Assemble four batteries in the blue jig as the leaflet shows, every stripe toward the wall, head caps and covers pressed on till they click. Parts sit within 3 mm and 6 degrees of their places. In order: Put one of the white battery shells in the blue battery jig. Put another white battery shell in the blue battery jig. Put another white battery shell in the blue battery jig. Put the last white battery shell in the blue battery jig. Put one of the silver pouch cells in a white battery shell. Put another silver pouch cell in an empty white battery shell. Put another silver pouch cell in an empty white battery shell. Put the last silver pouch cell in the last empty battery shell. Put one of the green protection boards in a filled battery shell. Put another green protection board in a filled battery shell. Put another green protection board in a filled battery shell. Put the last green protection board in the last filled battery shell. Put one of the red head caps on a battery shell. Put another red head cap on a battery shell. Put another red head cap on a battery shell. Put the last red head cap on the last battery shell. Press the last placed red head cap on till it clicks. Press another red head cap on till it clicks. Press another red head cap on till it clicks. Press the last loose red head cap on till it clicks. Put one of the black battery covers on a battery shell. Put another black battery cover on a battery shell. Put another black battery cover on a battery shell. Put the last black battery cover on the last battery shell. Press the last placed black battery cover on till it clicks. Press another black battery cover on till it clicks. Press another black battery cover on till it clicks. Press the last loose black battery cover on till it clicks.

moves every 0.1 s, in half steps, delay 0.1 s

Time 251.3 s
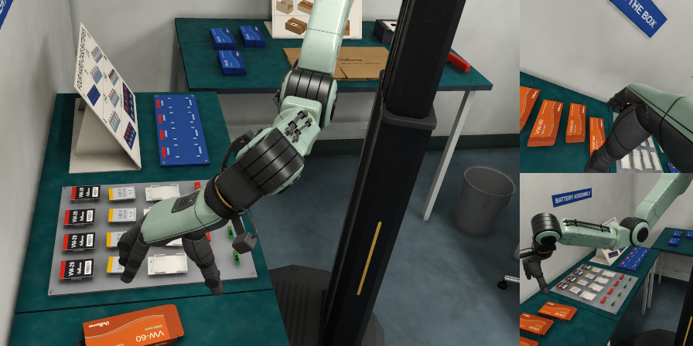C536 R483654392500600500401500514115t519487648i527625649m505626650r484626645e534616473

hold
B495500500
B484500500
B470500500
B460500500
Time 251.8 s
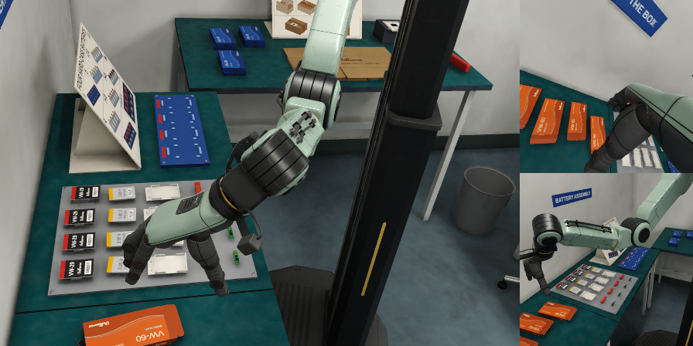C536 R486655391501600500401501514115t519487648i527625649m505626650r484626645e537616473

B457500500
B461500501
B472500501
B487500500
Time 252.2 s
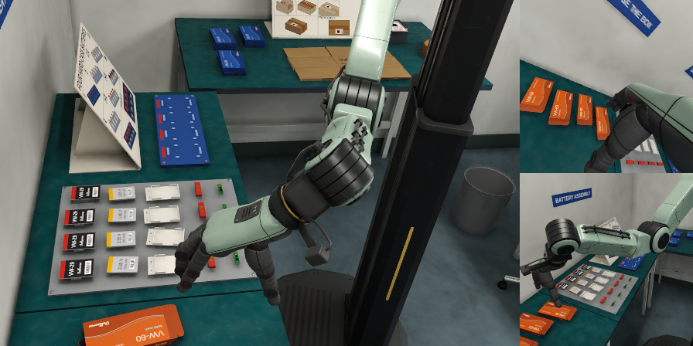C536 R507654388499600500401499513115t519487648i527625649m505626650r484626645e557616470

B498500505
B501500517
B500500531
R510498497 B500500542
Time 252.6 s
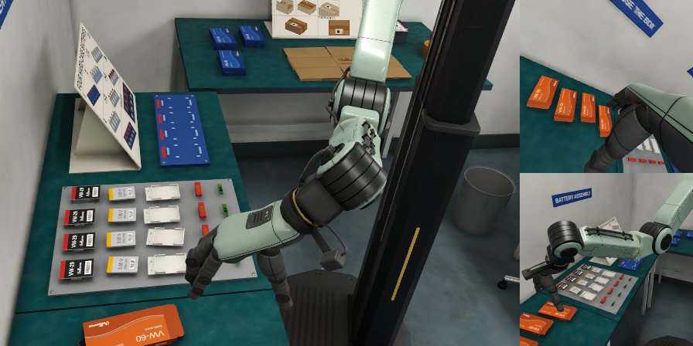C536 R510655386500600500401500510115t519487648i527625649m505626650r484626645e559616469

B500500551
B500500556
B500500558
B500500557
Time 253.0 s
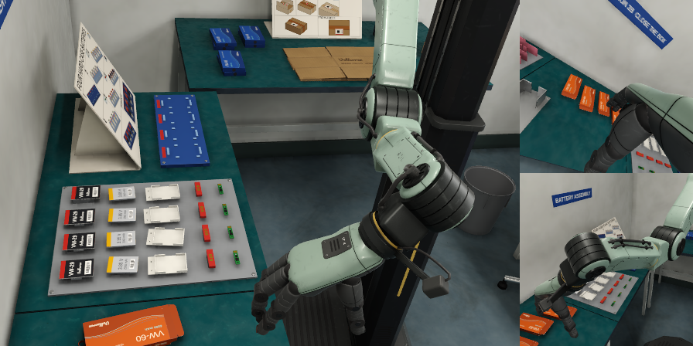C536 R538654374500600500400500495115t519487648i527625649m505626650r484626645e570616464

B500500552
B500500544
B500500534
B500500522
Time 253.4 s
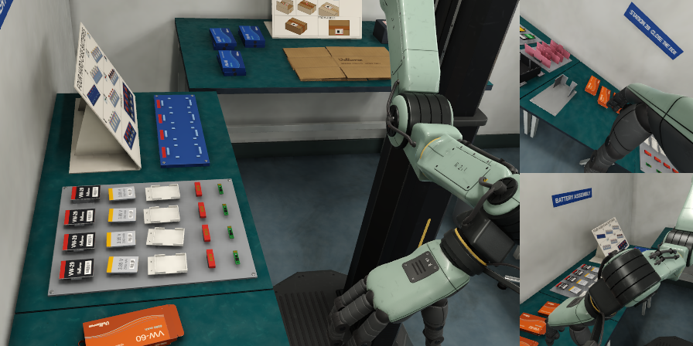C536 R566654367500600500402500479115t519487648i527625649m505626650r484626645e585616461

R496500501 B500500509
R494500502
hold
R500500500
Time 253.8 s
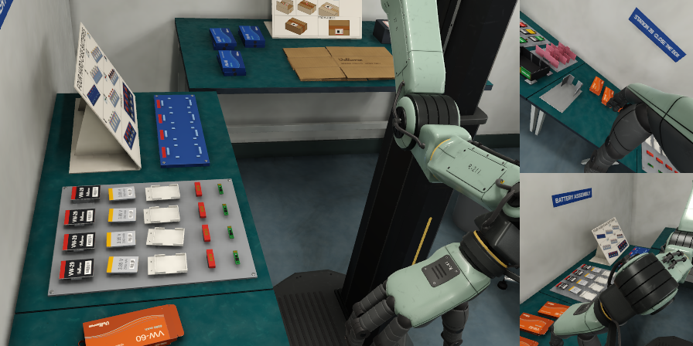C536 R568654367500600500403500477115t519487648i527625649m505626650r484626645e586617461

hold
hold
hold
R500504500
R500514500e500516500
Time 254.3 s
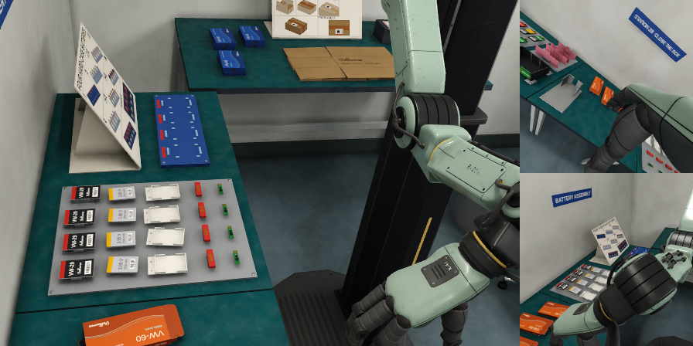C536 R568654366500600500403500477115t519487648i527625649m505626650r484626645e586616461

R500526500e500528500
R500526500e500528500
R500512500e500514500
hold
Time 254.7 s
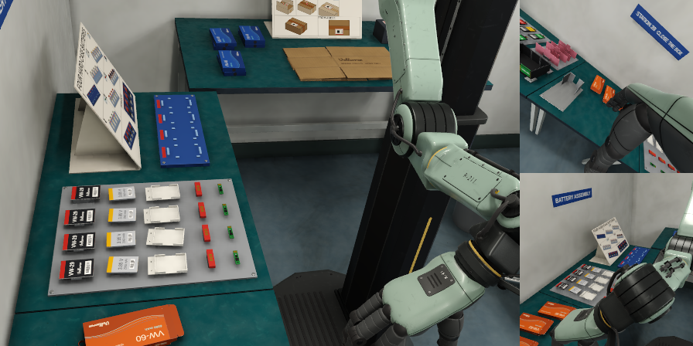C536 R568659366500600500403500477115t519487648i527625649m505626650r484626645e586621461

hold
hold
hold
hold
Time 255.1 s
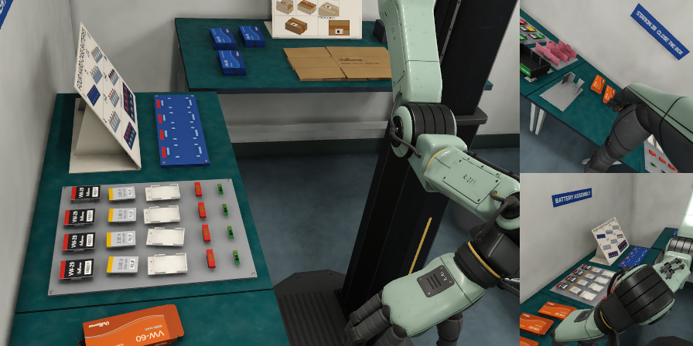C536 R568659367500600500403500477115t519487648i527625649m505626650r484626645e586621461

Ri499500500m500496500
Ri497500500m500472496r500482501
Ri494500500m501440475r500449490
Ri494500499m502439453r502427457
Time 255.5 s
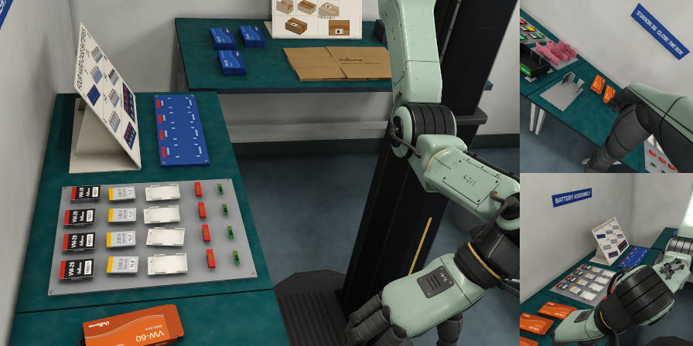C536 R568659366500600500403500477115t519487648i526625649m505617649r484622646e586621461

Rm502461450r503444438
Rm502485470r503476448
Ri499504499m501496489r501497475
Rm501498493r500501492
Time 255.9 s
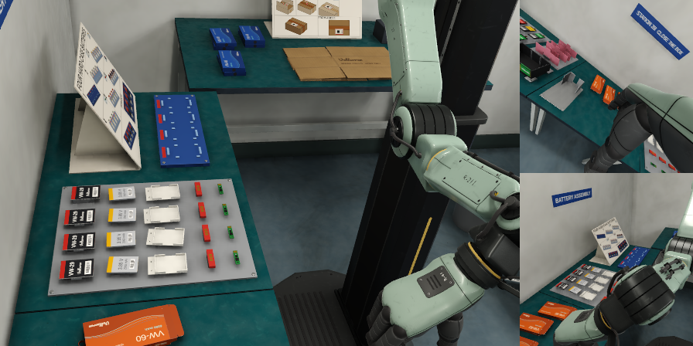C536 R568659366500600500403500477081t520487647i520620650m508553596r487548584e586621461

R498500501t500501500i499499500
R491504509500502500500t500504501i500493501
R480508520500504500500t500507501i500490501
R463516537498510501500t500510501i500490500
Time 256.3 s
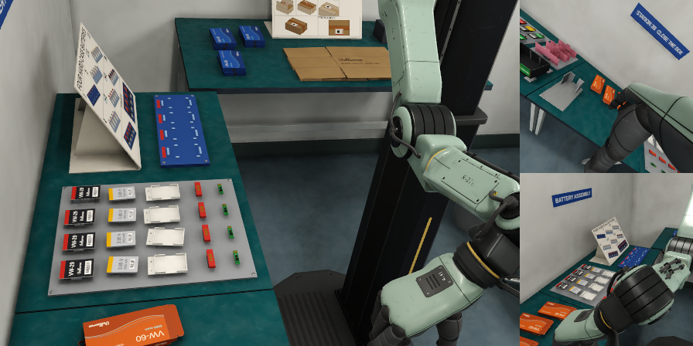C536 R567660367500600500403500478079t520489648i520620650m508552590r486549580e586622461

R446524554497516502500t500511500i500490500
R434528565497522502500t500511500i500490500
R430530570497526502500t500510500i500490500
R430532570495530504500t500510500i500495500
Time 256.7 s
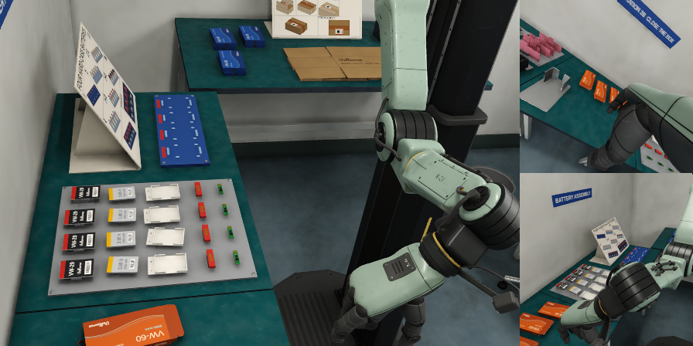C536 R556664378499600498401499489059t520502649i520607650m508552590r486549580e581631469

R428532572495532504500t500505500i500496500
R430530570498534504500t500504500
R432530569498536504500t500499500i500499500
R432530567496536505500t500504500i500495500m500500498r500500499
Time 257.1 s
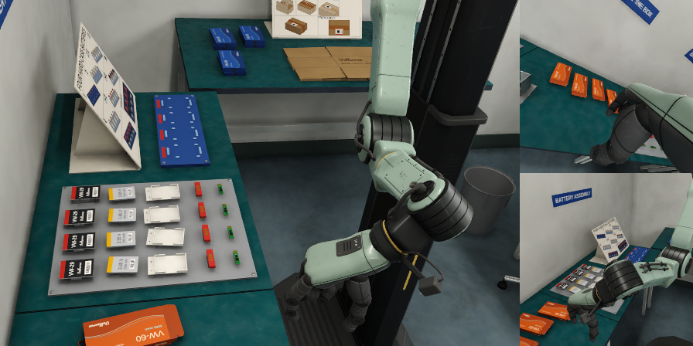C536 R541671393496600495401497513047t520510649i520600650m508552590r486549580e575639479

R434528565496536505500t500502500i500499500m499500500r500499500
R437528563495534504500i500498500
R438528565495536504500t500501500i500502500m500500501r500500501
R438528565496536505500
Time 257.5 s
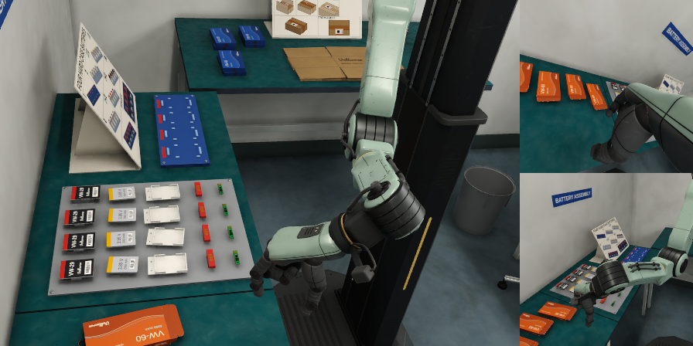C536 R526677407492599492408495539044t520512649i520598650m508552589r486548579e570643487

R439528562496536505500
R439526559495536504500
R439526562495534504500
R437528563495534504500
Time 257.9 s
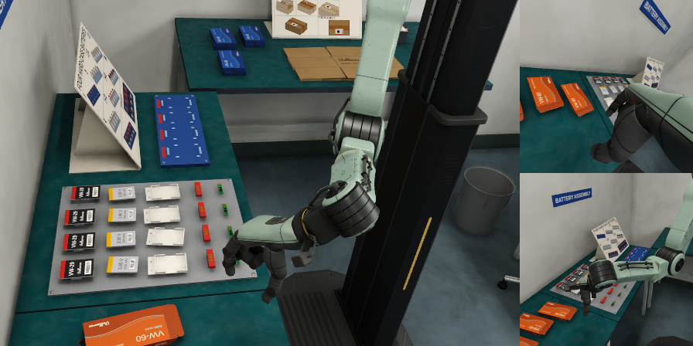C536 R512684421487599491422495563044t520513649i520599650m508552590r486548580e565646492

R435528564496536505500
R434528565496536505500
R430528568495534504500
R430530570495534504500
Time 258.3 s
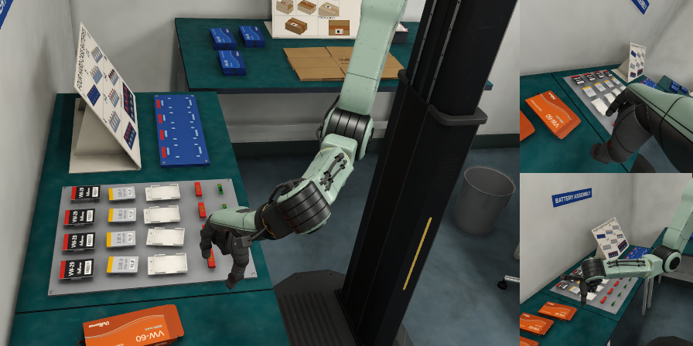C536 R497690435482598491442496581044t520513649i520599650m508552590r486548580e560647497

R430530570495532504500
R430530570496530505500
R430530570498528504500
R435528564497522502500
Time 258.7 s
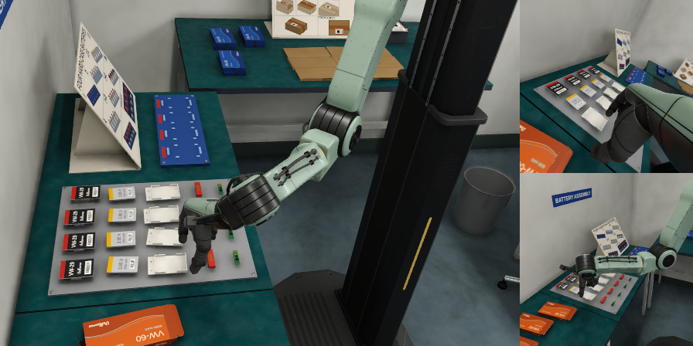C536 R481697451477597492464499593044t520513649i520599650m508552590r486548580e554648501

R442524557497518502500
R457518543500512503500
R473510527
R487504512501502502500
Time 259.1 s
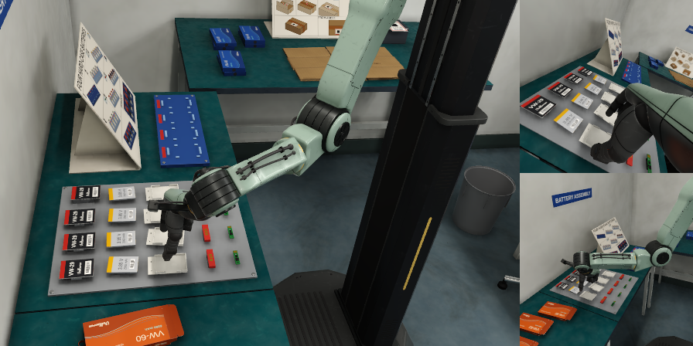C536 R468702463475597494477500597044t520513649i520599650m508552590r486548580e548647504

R495502504
hold
hold
R502510499
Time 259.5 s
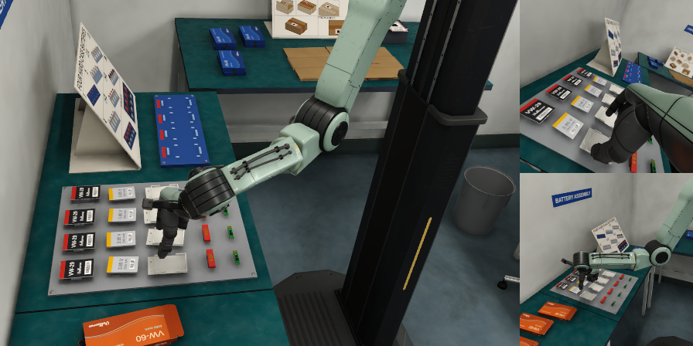C536 R467703465475597495478500598044t520513649i520599650m508552590r486548580e547647504

R504522499500502500500
R503534498498504501500
R505542496
R505536496500502500500
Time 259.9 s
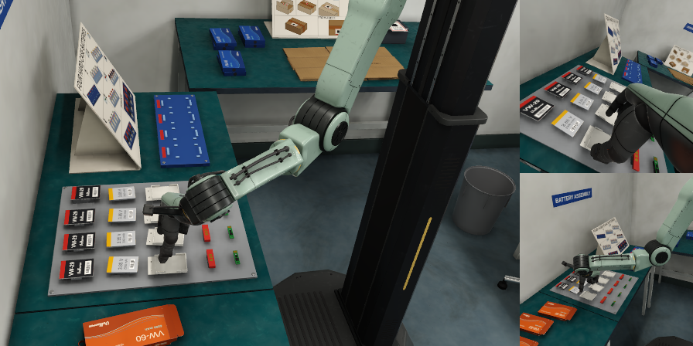C536 R467707465474596495480500598044t520513649i520599650m508552590r486548580e547647504

R503524498
R502512499
hold
hold
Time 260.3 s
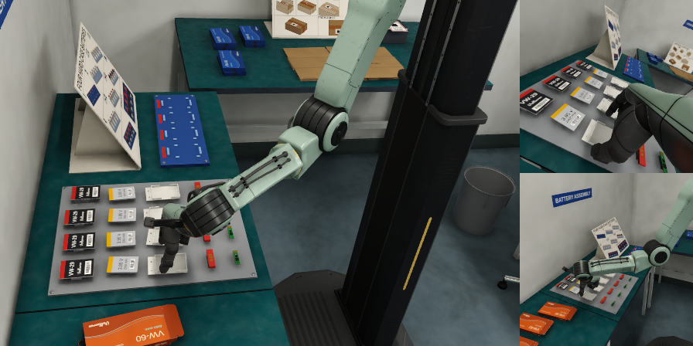C536 R468713464474596495481500598044t520513649i520599650m508552590r486548580e547647503

hold
R499500498499502498500
hold
R500498500500500500500
hold
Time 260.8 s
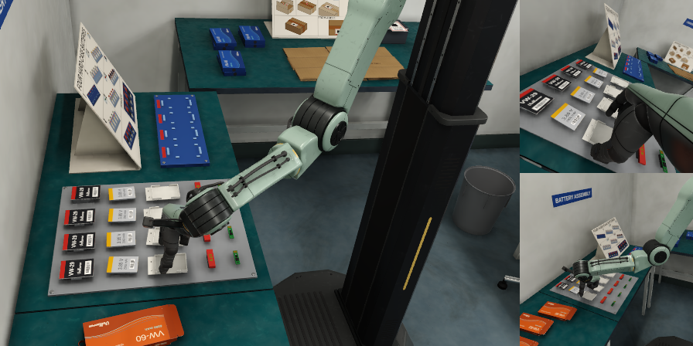C536 R468713464475597495482501598044t520513649i520599650m508552590r486548580e546646502

R500500500
hold
hold
R498510501
R500520503
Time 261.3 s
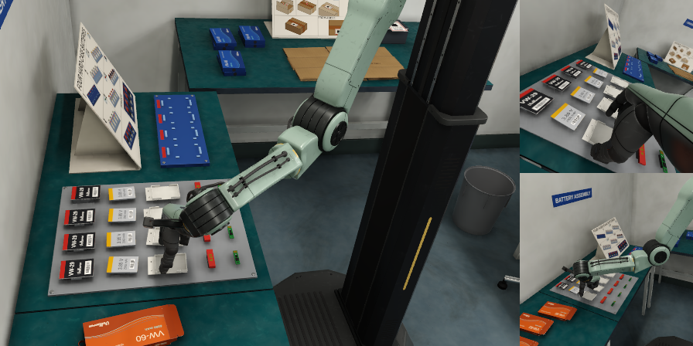C536 R468713464475597495481500598044t520513649i520599650m508552590r486548580e547646503

R501524502
R500524500
R499524498
R500520500
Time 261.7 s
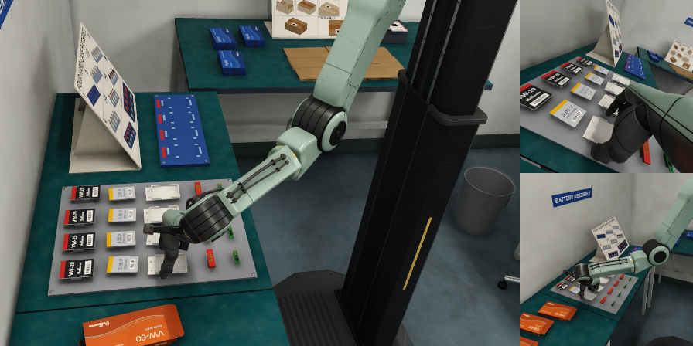C536 R468718464475597495481500598044t520513649i520599650m508552590r486548580e546646502

R500514500
R500510500
R500510500
R501512502
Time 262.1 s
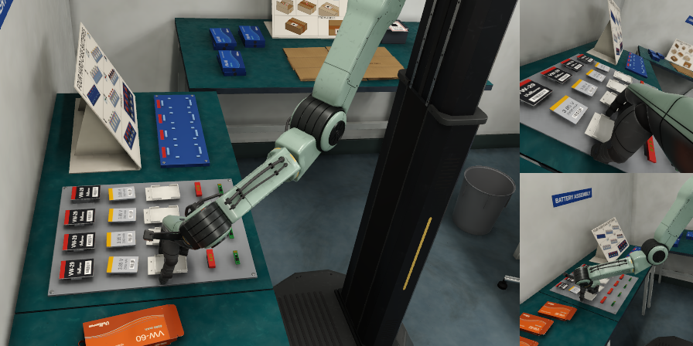C536 R467722464474597495481501598044t520513649i520599650m508552590r486548580e545645501

hold
Ri499500500
hold
hold
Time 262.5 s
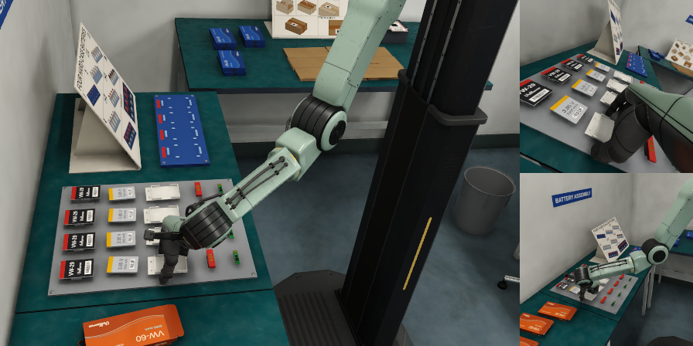C536 R467722464474596494481501598044t520513649i520599650m508552590r486548580e545645501

R500502500i499499500
R500494497
R500492497
Ri501500500
hold
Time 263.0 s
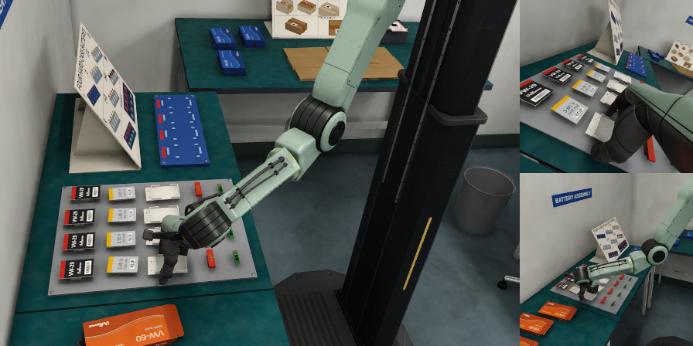C536 R467721463475597495481500598043t520513649i519598650m508552590r486548580e545645501

Rt500502500i501498500
Rt500505500i500494500
Rt500509500i500491500
Rt500511500i500490500
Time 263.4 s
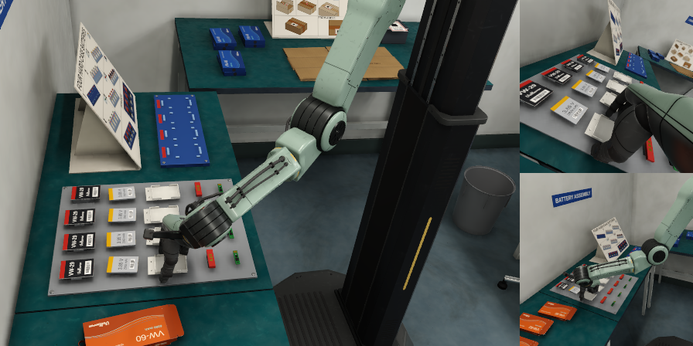C536 R468721463475597495481500598041t520515649i520596650m508552590r486548580e545645501

Rt500504500i500495500
Rt500499500i500499500
Rt500503499i501495499m500500497r500500497
Rm500499496r500500496
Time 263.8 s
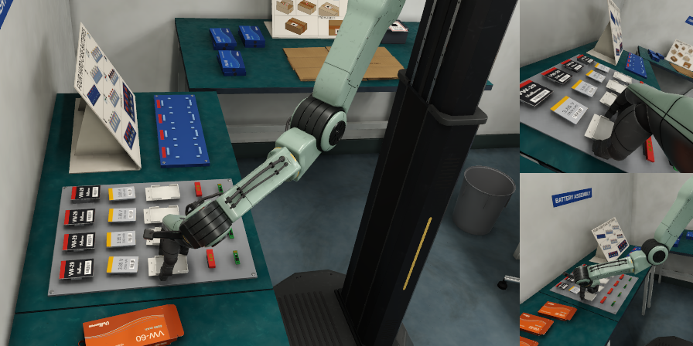C536 R468721463475597495481500598033t520519649i520591650m508552590r486548580e545645501

Rt500506499i500495499
Rm500500496r500500496
Rm500500496
Rr500500497
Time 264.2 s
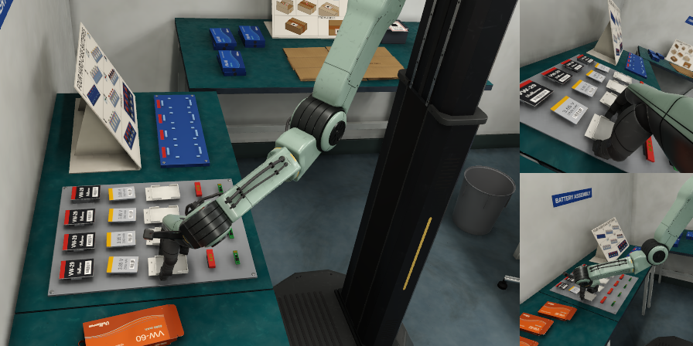C536 R468721463475597495481500598032t520520648i519590650m508552584r486549575e545645501

Ri501495500m500501497r500501497
R500498500
R500486500
R500474503
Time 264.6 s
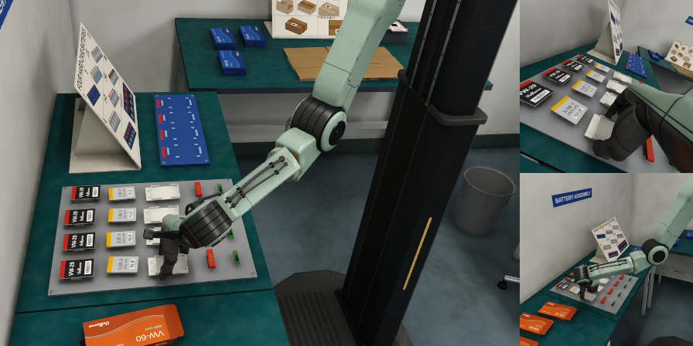C536 R468720463475597495481500598032t520520648i520590650m508553581r486550571e545645501

R498468511
R499466526
R499472550
R497480571
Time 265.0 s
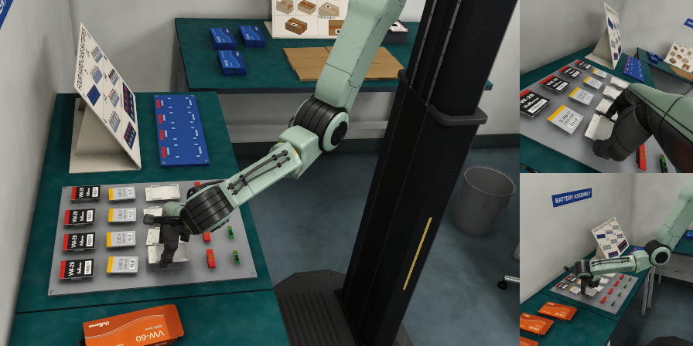C536 R467713467475597495481501598032t520520648i520590650m508553581r486550571e547647504

R497488591
R496494604
R495498610501498502500
R494500608
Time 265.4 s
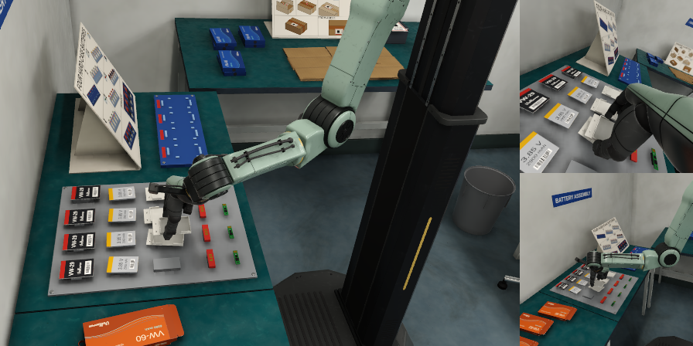C536 R466710488475597494481501598032t520520648i520590650m508553581r486550571e554653517

R496500607
R496500607
R494500608
R494502608
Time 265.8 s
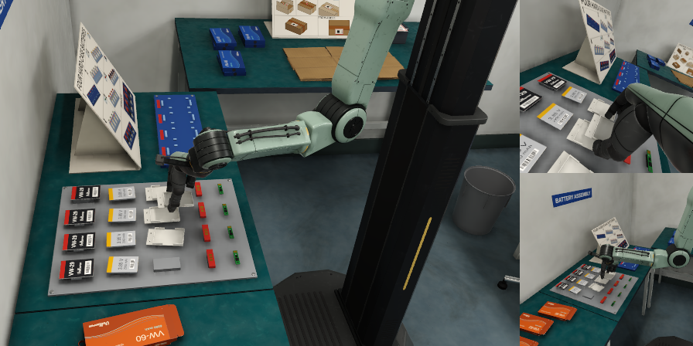C536 R465710512475597494480501598032t520520648i520590650m508553581r486550571e562656529

R496502607501500502500
R497500608
R495500610503500500500
R494500608
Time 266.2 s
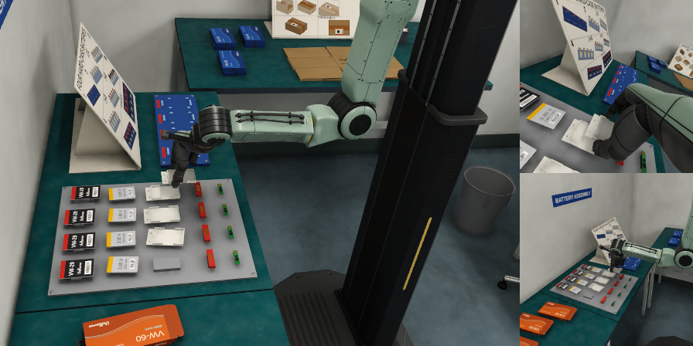C536 R464710539475597493479501598032t520520648i520590650m508553581r486550571e571658537

R496500607501500502500
R494502608501500502500
R495504605
R497508601
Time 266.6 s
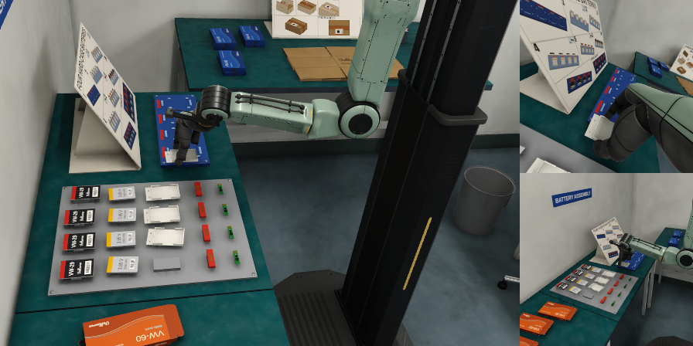C536 R463711559475597493479502598032t520520648i520590650m508553581r486550571e573658538

R496514587
R495520568
R496524542503500500500
R496524522
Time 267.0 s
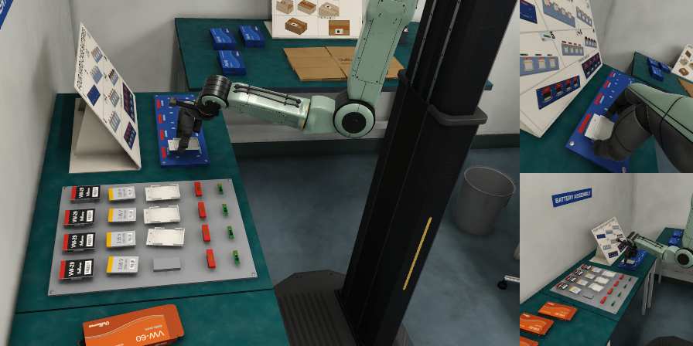C536 R462714577475597493479502598032t520521648i520590650m508553581r486550571e572658539

R499516508
hold
hold
hold
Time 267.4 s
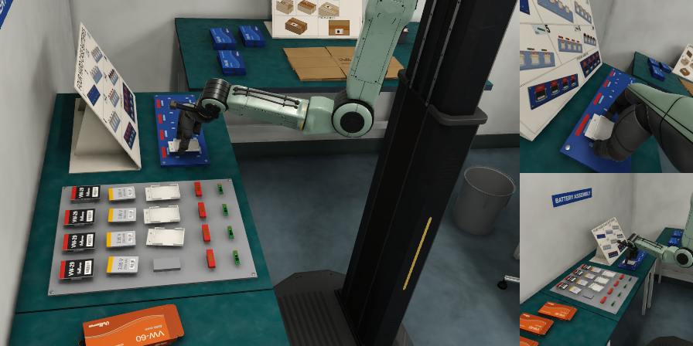C536 R462717578475597494479501598032t520520648i520590650m508553581r486550571e572658539

R500504500502502499500
R500510500502504496500
R499510498502504496500
R499510498502504496500
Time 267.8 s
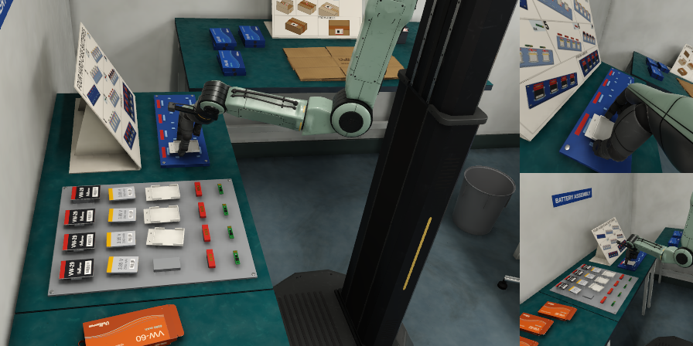C536 R462718578477597495481500598032t520520648i520590650m508553581r486550571e571658539

R502510499
R501508502t501504500i500496500
R501506502t500501500i500499500
Rt500499500i500501500
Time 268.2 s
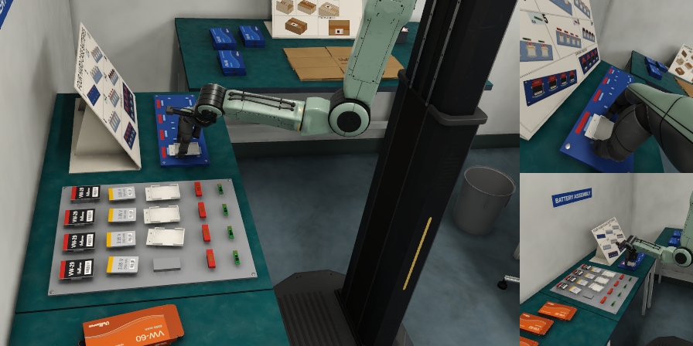C536 R462720578478597496482500598032t520520648i519590650m508553581r486550571e569658539

hold
Rt500499500i500501500
Rt500498500i500501500
Rt500496500i500503500
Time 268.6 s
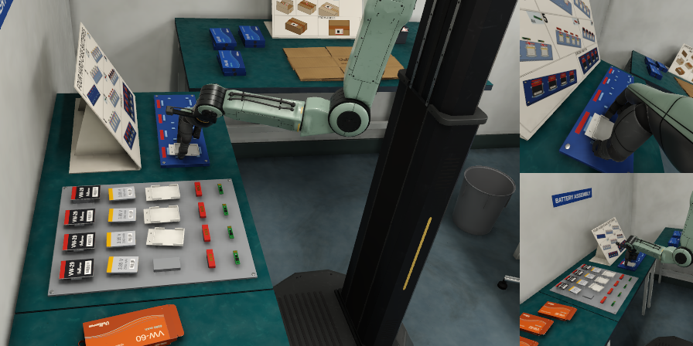C536 R462720578478597496482500598034t520520648i519592650m508553581r486550571e569658539

Rt500492500i500506500m500500503r500499503
Rt500492500m500499506r500499505
Rm500500506r500499506
Rt499496500m500500505r500500505
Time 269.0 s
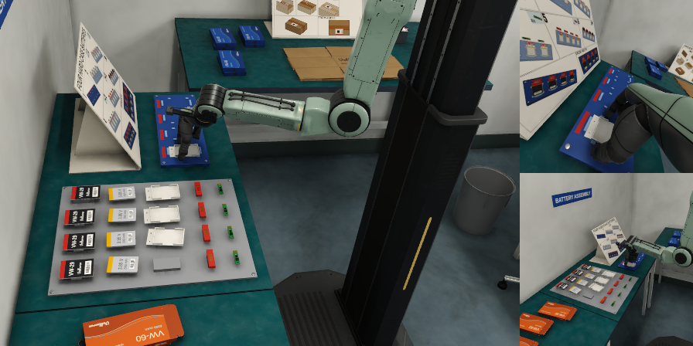C536 R462720578478597496482500598044t520512648i519597650m508552585r486548575e569658539

Rt499498500m500500503
Rt499499500m500500502r500500502
Rt500501500
Rm500500501
Rt500502501
hold
R500498500t500503500
R500488500
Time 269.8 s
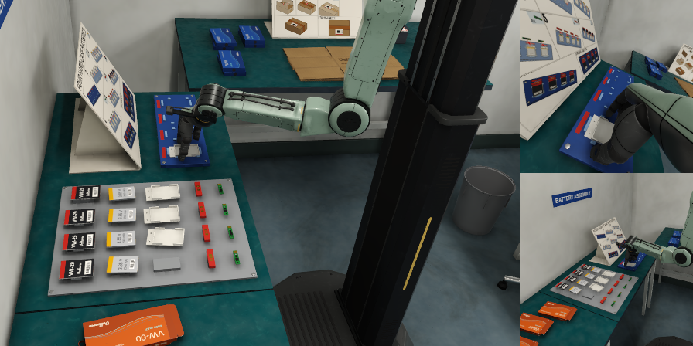C536 R462720578478597496482500598045t519511649i519598650m508552590r486548579e569658539

R500476497t500500499
R501468487t500502500
R500468473500502500500t500503500i500497500m500500499
R499474451t500506500i500495500m500500496r500500497
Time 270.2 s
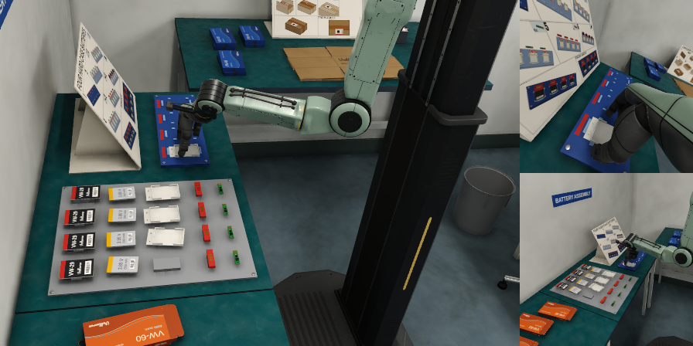C536 R462715577478597496482500598043t519513648i519598650m508552590r486548579e570658539

R500482431t500501500i500499500m499500500r500500501
R500488411500502500500i500502500m500500501r500500501
R500494398498502501500
R500498394498502501500m500500501
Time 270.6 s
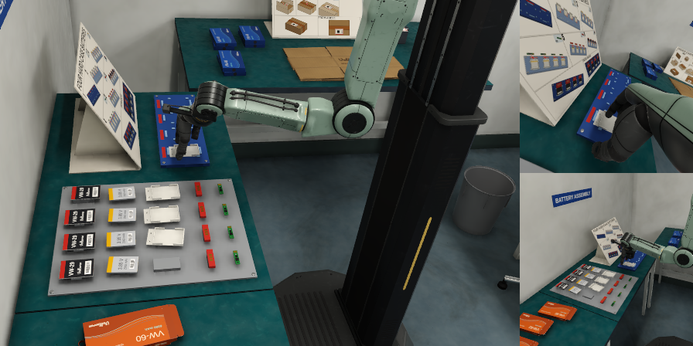C536 R462711563477597497484499599039t519516649i519596650m508552589r486548580e571658538

R499500392498502501500
R499500392497502500500
R500502391497502500500
R500502391497504500500
